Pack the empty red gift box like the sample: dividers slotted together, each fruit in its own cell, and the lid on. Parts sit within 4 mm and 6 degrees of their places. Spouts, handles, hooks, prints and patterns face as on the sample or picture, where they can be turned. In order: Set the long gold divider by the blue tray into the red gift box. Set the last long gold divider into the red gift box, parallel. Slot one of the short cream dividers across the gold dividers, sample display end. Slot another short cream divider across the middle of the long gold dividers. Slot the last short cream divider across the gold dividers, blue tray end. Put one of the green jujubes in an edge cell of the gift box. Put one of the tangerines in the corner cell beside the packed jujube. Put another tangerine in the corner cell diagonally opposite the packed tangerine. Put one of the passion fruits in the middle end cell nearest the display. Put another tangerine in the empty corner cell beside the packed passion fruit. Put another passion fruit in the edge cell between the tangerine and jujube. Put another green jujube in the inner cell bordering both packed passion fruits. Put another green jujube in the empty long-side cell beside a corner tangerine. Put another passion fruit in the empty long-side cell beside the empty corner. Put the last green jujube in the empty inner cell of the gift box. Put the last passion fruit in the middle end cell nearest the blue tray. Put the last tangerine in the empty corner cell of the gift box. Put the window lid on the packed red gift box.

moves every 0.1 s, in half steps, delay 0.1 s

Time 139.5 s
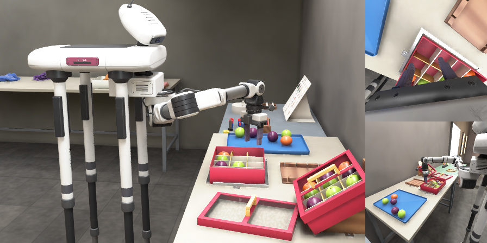C513 R578629699500600500559500419060e509576642

R561500600
R561498600
R561500600
R563500600
R563500600
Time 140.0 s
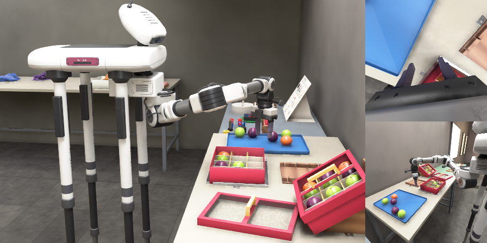C513 R594629725500600500559500419060e534574658

R563500600500502497500
R561500600
R561500600
R563500600
R563500600
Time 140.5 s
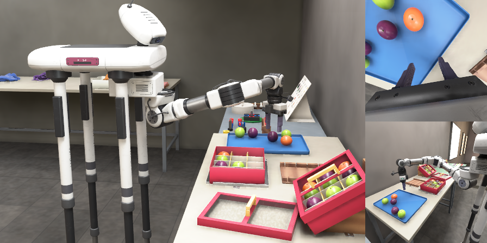C513 R611629750500600500558500418060e553575681

R563498600
R562498599
R562500599
R561504594
R553516580
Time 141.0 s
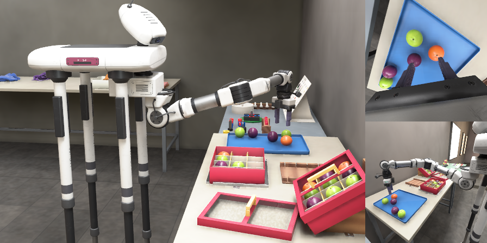C513 R627629775500600500558500418060e563579712

R540530560
R523538533500500497500
R511534511
R503520500
hold
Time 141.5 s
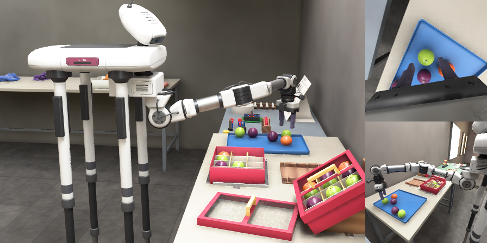C513 R632637784501600500558500418060e565585723

hold
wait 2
R500508500
R499518498500498500497
R499534498
R499542498
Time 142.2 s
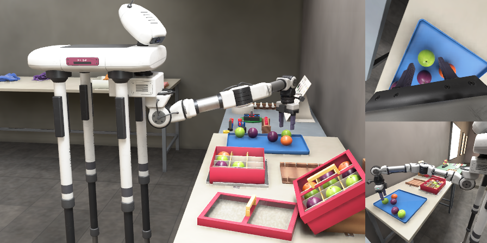C513 R632639784501600500558500419060e566586722

R499538498500500500497
R499526498
R500512500500500500497
hold
R501502502500500500497
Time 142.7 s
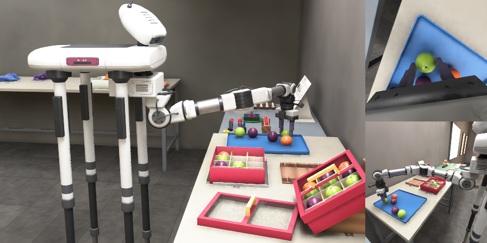C513 R632646783501600500558500419052e566589721

hold
R500500500500500500497
hold
hold
R500492500500500500497
R500484500
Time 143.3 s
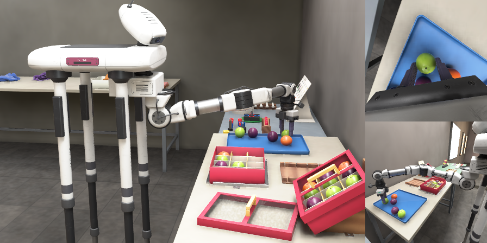C513 R632646784501600500558500419047e566589721

R500470500
R499456498
R497428492
R492408483500502500497
R479416458
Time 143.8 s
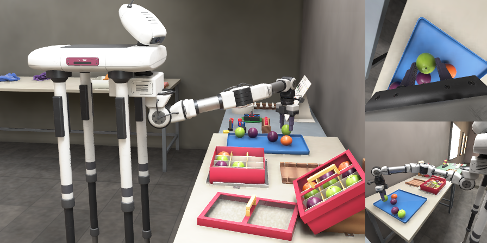C513 R631634783501600500558500419046e565582721

R467442429
R457472406
R451490396
R449500393
R448502391500500503500
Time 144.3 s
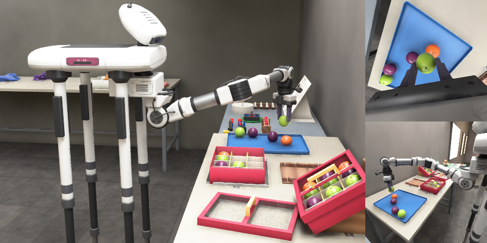C513 R622624763502600500558499418046e558574695

R446502390
R446502390
R448500391
R448500391
R449500390
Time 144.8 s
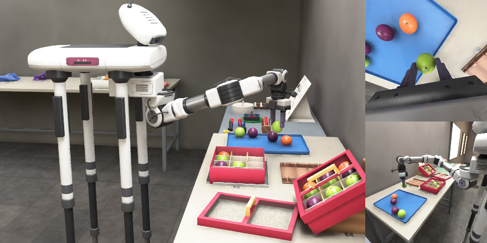C513 R608623735501600500558499418046e543572669

R449502390
R448502391e424510422
R449500393
R449500393
R450500391
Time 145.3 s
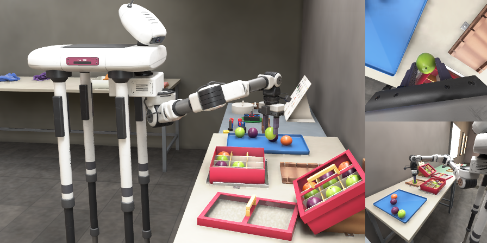C513 R595624708501600500558499418046e522574650

R450500391
R449500393
R449500393
R449500393
R451500396
